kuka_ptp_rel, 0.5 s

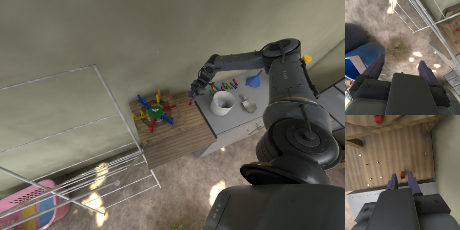R joints 76 80 -114 78 -40 22 35, 398 -566 87, 19 29 -94, 84 -54 0, 30. L joints 167 46 -126 128 -82 53 159, 320 250 554, 0 0 -100, 0 -100 0, 94. Torso joints 528. Base. Head -55 62. Camera 197 -53 835, 27 -39 -88, -82 -58 0

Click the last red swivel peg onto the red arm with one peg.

R: PTP_REL {A1 -5.20, A2 -3.56, A3 -0.29, A4 -4.02, A5 5.67, A6 1.20, A7 1.86}
L: PTP_REL {A1 -0.03, A2 0.01, A3 0.03, A4 0.03, A5 0.06, A6 -0.01, A7 0.08}
